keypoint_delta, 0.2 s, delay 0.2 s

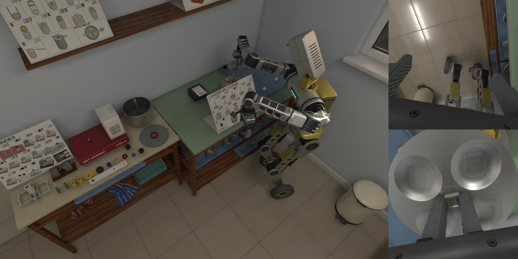R 329 1119 1626, 0 100 1, -98 1 -18, 19. L 249 989 843, 0 100 0, -12 0 99, 110. Base. Camera 2154, -2 76 64, 100 3 0

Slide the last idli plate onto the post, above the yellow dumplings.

R457524464481499494518499504 L500500500 B500500500
